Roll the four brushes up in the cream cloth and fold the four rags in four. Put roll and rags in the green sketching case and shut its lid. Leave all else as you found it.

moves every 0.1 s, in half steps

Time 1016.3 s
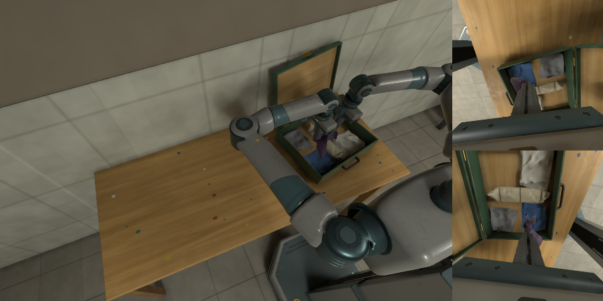C558 R621729421486599493540500408005e715661428 L604728413516598507460500591004e515663373

B500439501
B500442501
B500445501
B499448501
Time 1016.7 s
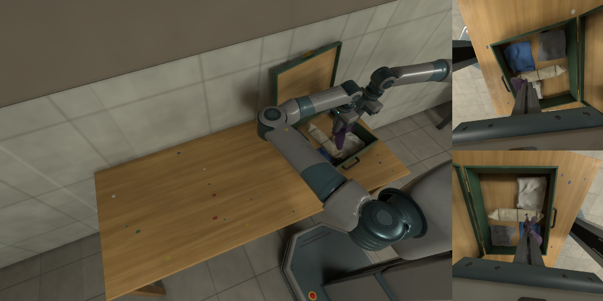C558 R645729430486599493540499408005e739661437 L627728423516598507459500591004e539663382

B499452500
B499457500
B500462500
B500467501
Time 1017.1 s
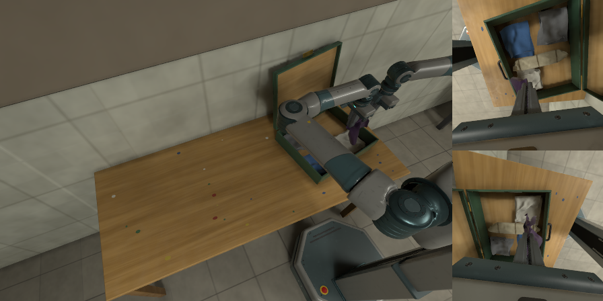C558 R663729437486599493540500408005e756661444 L646728430516598507459500591004e557663389

B500472501
B500477500
B500482500
B499488500
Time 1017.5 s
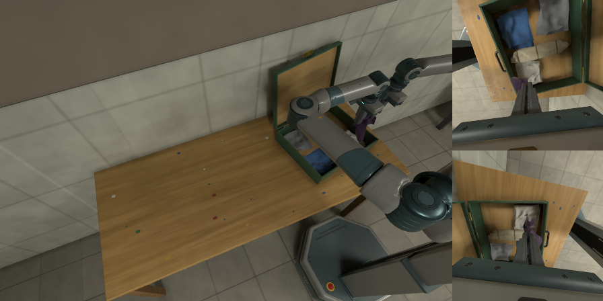C558 R672729441486599493540499409005e766661448 L655728434516598507459500591004e566663393

B499493500
hold
hold
hold
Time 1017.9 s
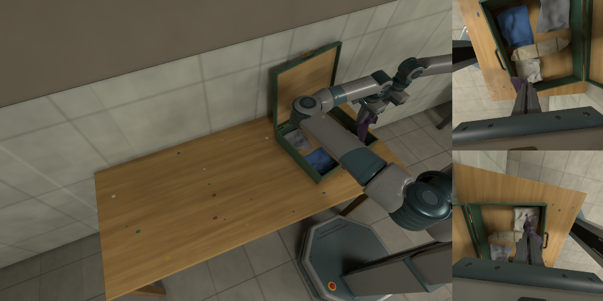C558 R674729441486599493540500409005e768661449 L656728434516598508459500591004e568663393

hold
hold
hold
hold
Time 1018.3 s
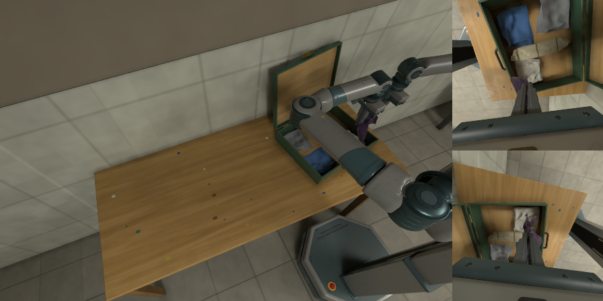C558 R674729442486599493540500409005e768661449 L657728434516598507459500591004e568663394

hold
R497498496 L497498496500500500500
R499500497 L499500497
R497510501 L497512501
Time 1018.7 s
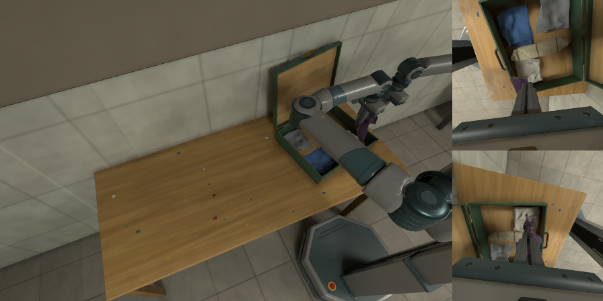C558 R673729441486599493540500409005e768661449 L656728434516598508459500591004e568663393

R496524507498498499500 L495526504497498501500
R492542511497496501500 L492544510
R490554515496494500500 L489556512495496502500
R489562517496494500500 L489564512495496502500
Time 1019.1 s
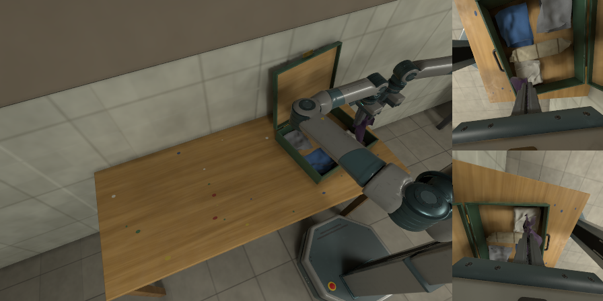C558 R673735443486599491542498409005e767665449 L656734436516599506458501591004e569667394

R490562518496496500500 L489566512495496502500
R492558514496498500500 L490562510496496500500
R492552511496498500500 L491556509494498499500
R490546515496498498500 L489548512
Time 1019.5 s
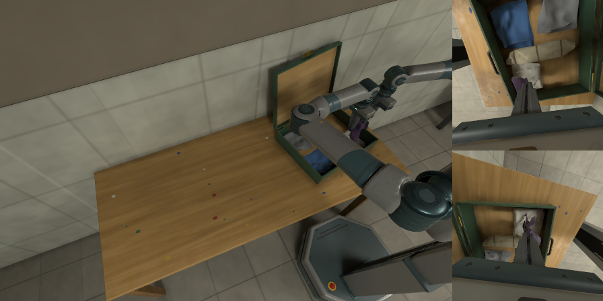C558 R671745446487598488544495410005e764671449 L654745438516599503456505590004e570674393

R486540522496500498500 L485542519495500497500
R481534531496500498500 L479536530
R476528539e464512508 L473532537496500498500
R473524545498500499500e458506509 L470528543
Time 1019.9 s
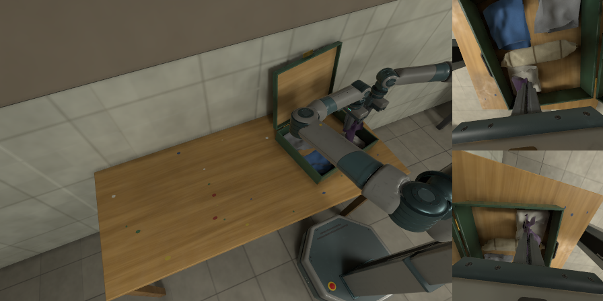C558 R668752451488598485544492411005e760674450 L652751443518598500457508590004e571678393

R471524545498500499500e454508509 L469526544497500501500
R471522548e455512507 L468524546
R471522548498500499500 L468526546497500501500
R472524546500500500500 L469528544500500500500
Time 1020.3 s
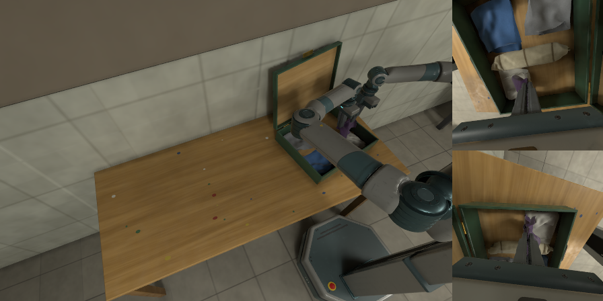C558 R663757459489598483544490411005e753676451 L647756451518598498457510590004e573680394

R473528545502500501500 L470530543502500501500
R475530541506500501500 L472534539505500503500
R476532539508500502500 L473536537507500504500e518512508
R476532539510502503500 L473536537509500505500
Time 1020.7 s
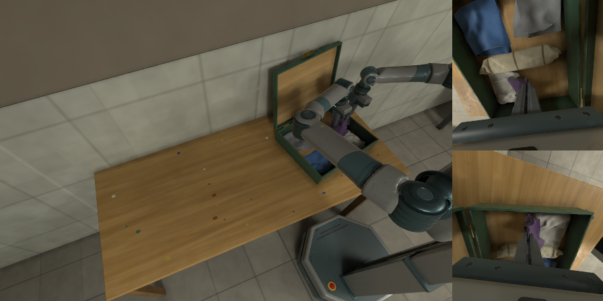C558 R659762466488598485545491411005e747679451 L642762458518598499457508590004e575683394

R477534538509502505500 L473536537509498505500
R477534538509502505500 L474536536509498505500
R477534538511500506500 L476538535509498505500
R478534536511500504500 L476538535511500506500
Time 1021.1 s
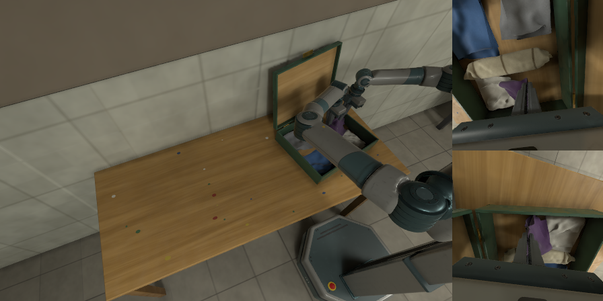C558 R655768472486598489544496410005e743682451 L639768464516599504456504590004e577685394

R479534534513502505500 L476538532512500507500
R480534532513502505500 L476538532512498507500
R480534532512502507500 L476536530512498507500
R482532529512500507500 L480536528512498507500
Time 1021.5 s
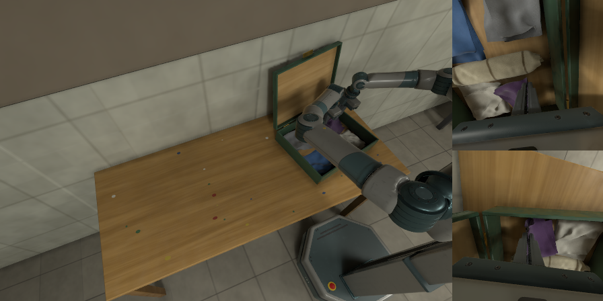C558 R652775478483598495544503410005e739686450 L635774470513599510456497590004e579688394

R486530526511502506500 L482534524511498506500
R487528523511502506500 L484530521511500506500
R489526519510502503500e484512496 L486528517509500505500
R490522515510500503500 L488524514506500506500
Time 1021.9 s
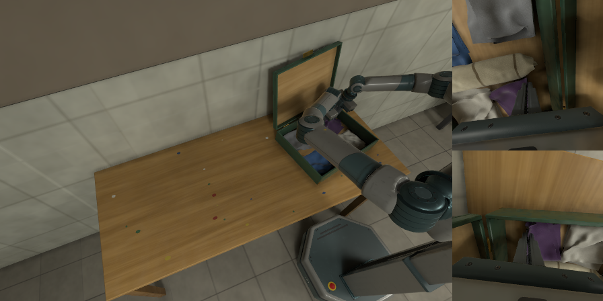C558 R649780482480598500543509410005e738689449 L633780474510598515456491589004e581691394

R492516511 L490520510504498505500
R496508507
R498502504 L495504502
L496500498502500501500
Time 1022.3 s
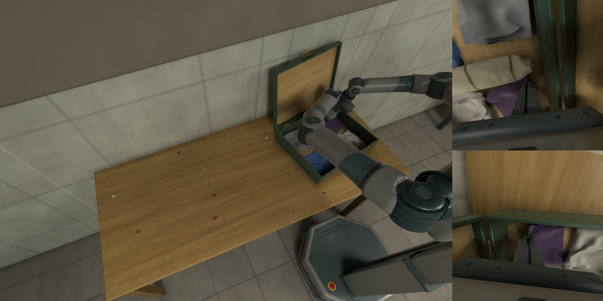C558 R648783484480598503543511411006e736690449 L632782476509598517455488589004e582692394

hold
hold
hold
R500498500502500501508 L496500498502500501510
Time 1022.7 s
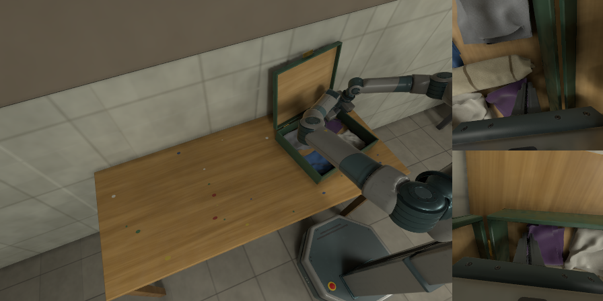C558 R648783484480598503543512411006e736690449 L632782476509598518456488589004e582693394

R499498502504500502510 L496500500502500501507
R497498501505500503505 L496498503504500502500
R495496502505502503503 L497494505505500503507
R496494503505502503500 L495492504
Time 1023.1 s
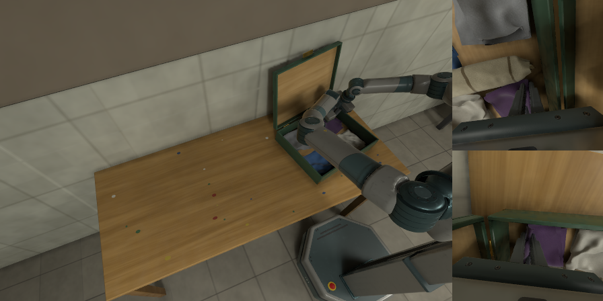C558 R648783485479598505543514411019e737690449 L631783476508598519456486589012e581693394

R495494504505502503504 L495494504505498503510
R494494506507500504500 L495492504507498504500
R491492509509500505500 L495492509511498506500e499492502
R492490511514500508500 L491490513515498506500
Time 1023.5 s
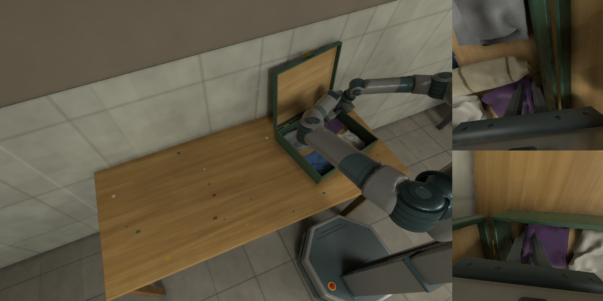C558 R647782486477597509542518411023e738690449 L630782478506597523455482588022e581692394

R491486513516502509500 L490488515517500507500
R492476510514502508500 L492478510515500506500
R495464504 L496464503
R500450496 L501450494
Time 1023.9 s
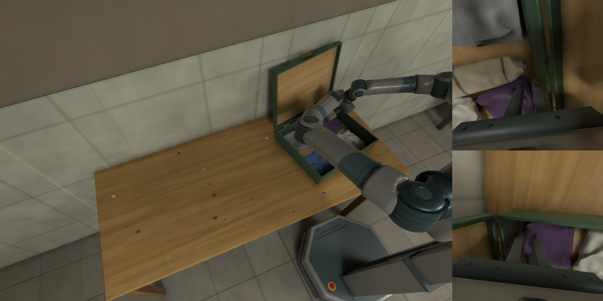C558 R646779488473595516540526412023e741689449 L629779480502595531456473586022e578690394

R505442487500500500504 L505440487500500500504
R510432478496500498500 L511432481496500498500
R514426474495498497500e515456510 L514424474493500496503e487456507
R516420470493498496500 L516420470493500496500
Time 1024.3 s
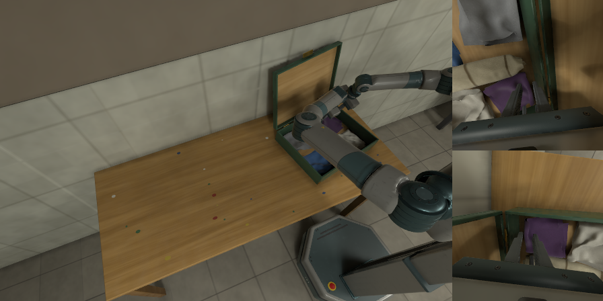C558 R647769486473595515540526412027e744684450 L630769478503595530456474586029e575684394

R518420467491498495506 L517420466490500497503
R521418461489500494500 L519418460489502496500
R523418458488500493505 L524418456487502495505
R525418450486498492500 L529416452486502492500
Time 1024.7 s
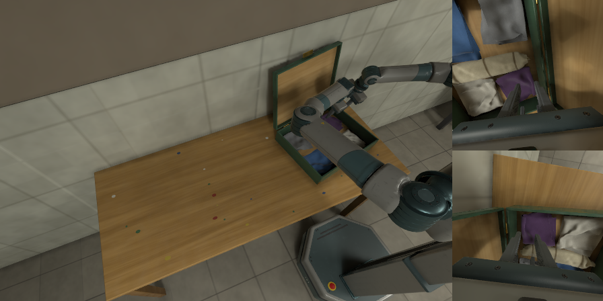C558 R651756480476596510541520411038e748676452 L634755472505597525455480587037e572676394

R528418449484498491500 L528418449484502491503
R526426453484498491500 L526426453486502492500
R520440459488498493500e505466503 L519440460487500495500
R513460473491498495500e501474503 L514462474490500497500
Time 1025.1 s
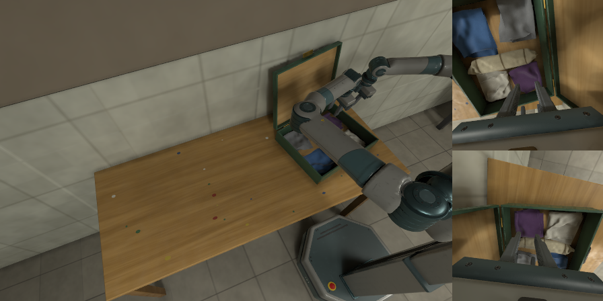C558 R655744473480598503543511410038e751669452 L638743465509598517455488589040e570670394

R506480485495500497503 Le506484506
hold
L499496497
hold
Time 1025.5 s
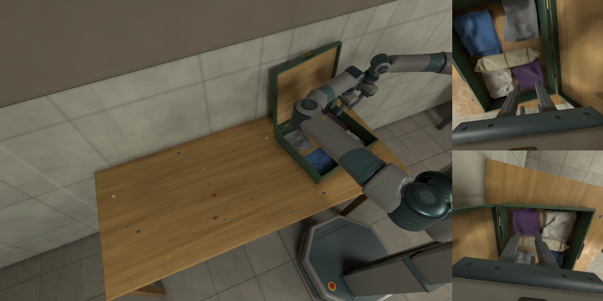C558 R656741472481598500543509410041e751667452 L639741463510598515455491589040e571668395

R500498496
hold
hold
hold
R513498498501498503500 L480490491504498493500
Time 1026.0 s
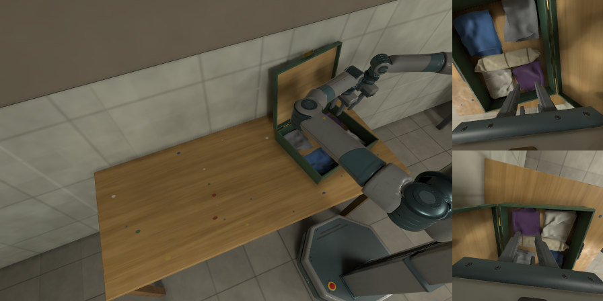C558 R656741471481598500543509410041e751667452 L639741463510598515455491589040e571668395

R525498496499498506503 L457480483508496486505
R542500494499498511500 L428468474510494478500
R553500490499498513500 L410460469514492471506
R562500491499498513500 L398454465516490467500
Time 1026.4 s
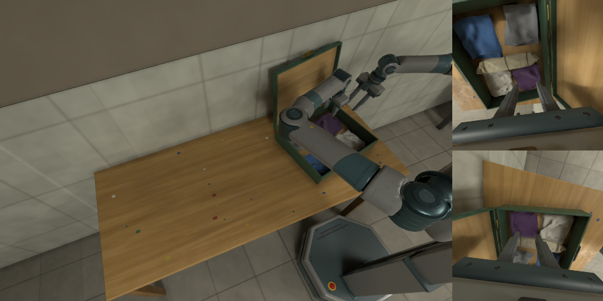C558 R663742471475597500544511411044e760669451 L628736460521595521451492587048e557669385

R567500491499496515504 L394452465517490466503
R568502492499496515500 L392452464515490465500
R568502492499496515500 L392452464515490465503e404518376
R566502493498498512500 L394448469515490465500
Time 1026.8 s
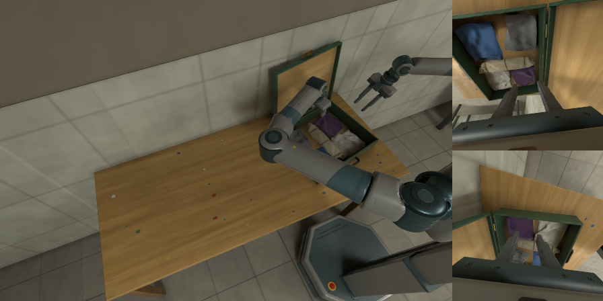C558 R674742470467594498544514411048e775671445 L610729454538587531445494583054e538673365

R564504492498498512504 L394446474517490464504
R560506494498498512500 L395444479518488462500
R560506494498496512500 L393442483518488462503
R558506493499496513500 L394440485518488462500
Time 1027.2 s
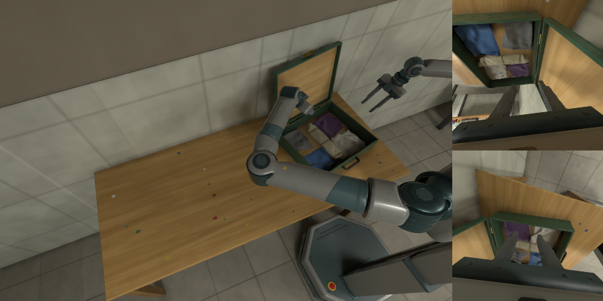C558 R684743469461592497545516412052e788672439 L593720450553574543439498579061e527676345

R558508493499496513503 L393440487518488459503
R558508493499498513500e558500461 L394438485518488459500e477524417
R558508493498498512500 L393438487519488460503e482524424
R558508493498498512500 L393438491519488460500e488522439
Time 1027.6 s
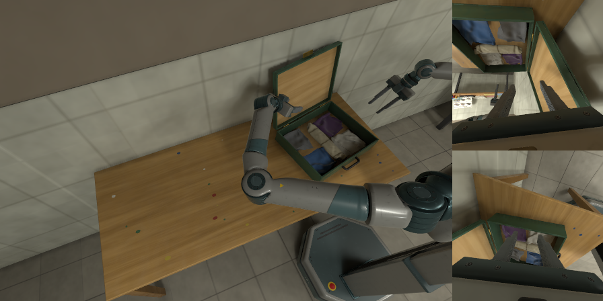C558 R694745469454589495545519413055e798672432 L575710448564556553434505575067e522680329

R558510493498498512503 L394438499518488462504
R557510495498498512500 L396438511518488462500
R556512494499498511500 L397438521517488464503
R553510495500498512500 L403442531516490467500
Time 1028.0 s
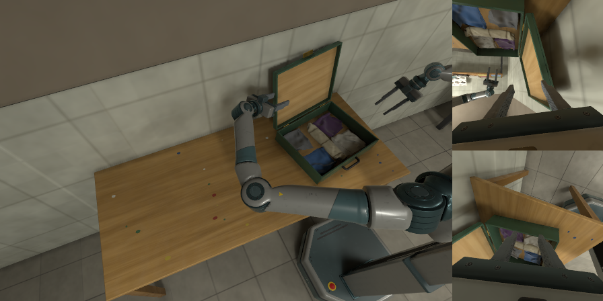C558 R703747468448585494544521413058e806673425 L557700450570535562431512571074e522684324

R549510495499498511500 L411448538514490471500
R540508494500498509500 L430458548511494481500
R530506496499498506503 L452472558507496488500e523498574
R520504497500498504500 L470480559
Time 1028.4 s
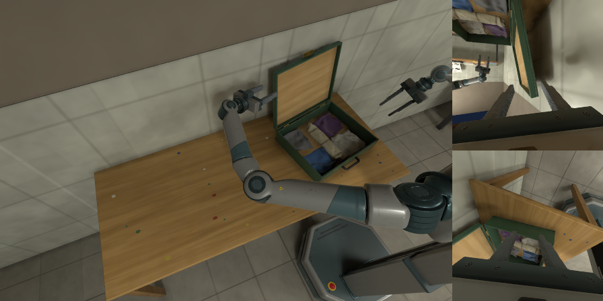C558 R709748467444583493544523413061e812673420 L546693459571524566430516570074e525686332

R514502499 L481486551501498498503
R508500498 L492492532
hold
hold
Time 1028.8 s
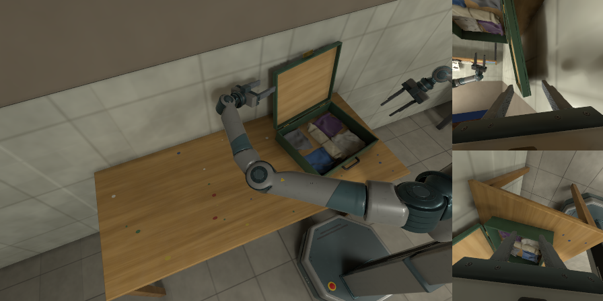C558 R711749468443582493544523413061e813673419 L544692464571524566430516570077e527684340

hold
L499498497
hold
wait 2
L513498505500500500497
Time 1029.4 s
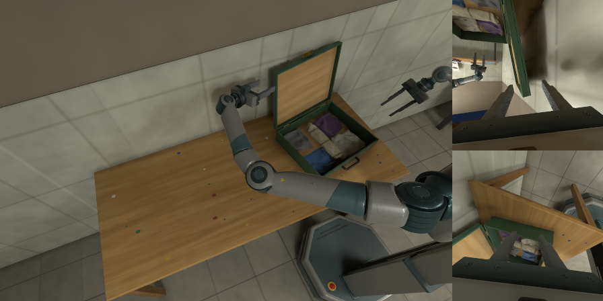C558 R711749467443582493545523413061e813673419 L544692464571524566430516569077e527684340

L525498513
L543498526
L555498533
L560498535
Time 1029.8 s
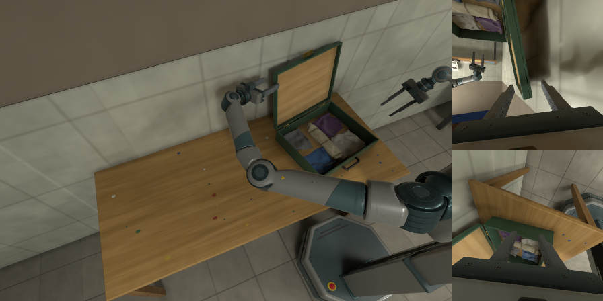C558 R710749467443582493545523413061e813673419 L551692469571524566430516569074e528685342

L559498534500500500492
L548500529e514502528
L538498523502500501492e512498525
L525498513
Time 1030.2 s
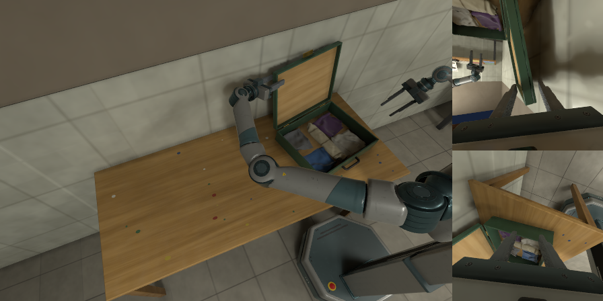C558 R710749468443582493545523413061e813673419 L558692474571524566430516570058e530686346

L513498505500500500492
hold
L501498498500500500495
hold
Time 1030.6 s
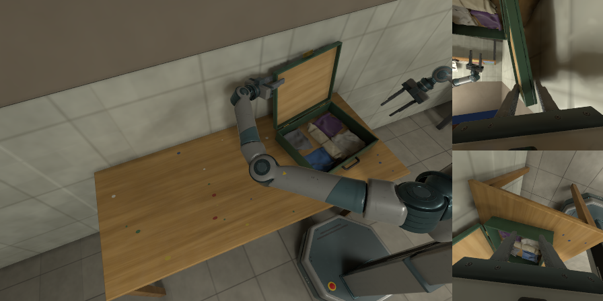C558 R711749467443582493545523413061e813673419 L559692475571524566430516569045e530686347

L499498497500500500494
hold
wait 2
L505496491502500501500
L509494484505500503500
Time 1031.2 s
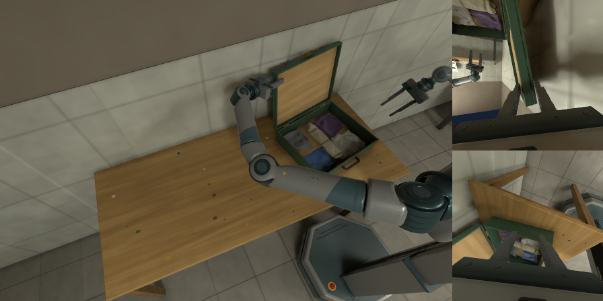C558 R711749467443582493545523413061e813673419 L559692475571524566430516569039e530686347

L513492475508502507500
L517490468510502508500
L521488461510504510500
L525488454514506512500
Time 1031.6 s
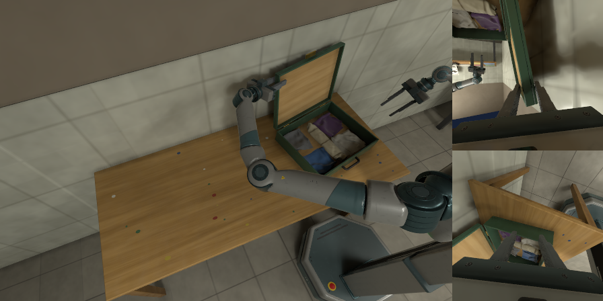C558 R710749467443582493545523413061e813673419 L562691471571524567430510571039e528687342

L529488447515506515500
L533490443516506516500
L536492438518506517500e481502446
L539494433520508518500e482500442
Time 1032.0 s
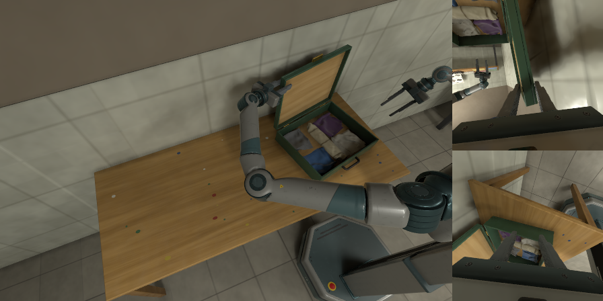C558 R710749467443582493545523413061e813673419 L567690462570524567432497573039e525687333

L542496427522508519500
L544500424522508519500
L545504422523508520500
L548510421522510521500
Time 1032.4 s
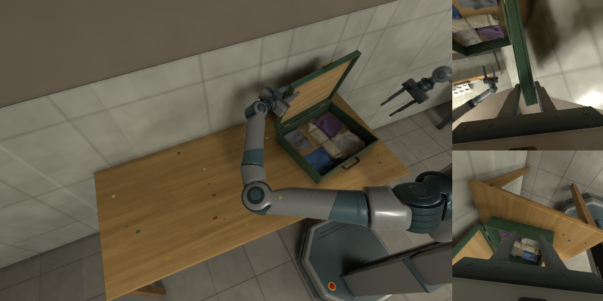C558 R710749467443582493545523413061e813673419 L574690450570524567436480574039e522688321

L549516420524510522500
L550520418524510522500e493506430
L549524415524510522500e494502428
L548528417524510522500e495498431
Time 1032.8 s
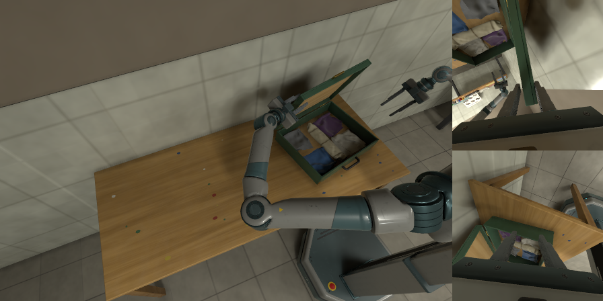C558 R710749467443582493545523413061e813673419 L582693437570524567443462573039e521688309

L547534419524510522500
L546540420524510522500
L544544424524510522500
L543548426525510521500
